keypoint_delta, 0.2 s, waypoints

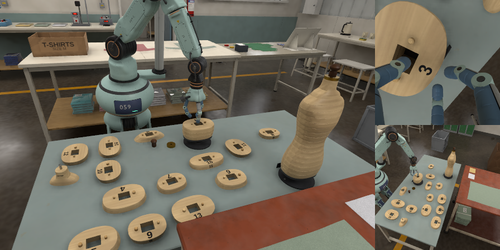R 52 514 1007, -1 100 1, -30 -1 95, 47, tips 0 -53 146, 18 10 147, -18 11 147. Base. Camera 635, 2 49 87, 100 -3 0

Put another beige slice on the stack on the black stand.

R485478480492501495506499508t500499500i500500500m500500500 B500500500
